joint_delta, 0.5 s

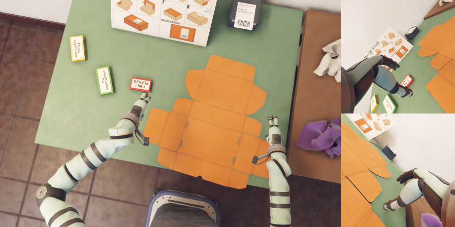R joints 15 15 -8 81 13 -33 22, 569 -243 822, 43 3 -90, 90 6 43, 67, tips 13 0 105, 18 79 106, 4 81 105. L joints 31 55 -37 106 45 -61 61, 535 251 945, 22 -5 -97, -96 14 -23, 66, tips 13 -1 105, 18 -79 106, 4 -81 105. Torso joints 327. Base. Camera 313 107 2160, 18 4 -98, 19 -98 0

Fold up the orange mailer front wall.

R502500499491498508498503t500498499i500501499m500499500 L531309455242256760404504t500503499i500498499m500500500 B500500500
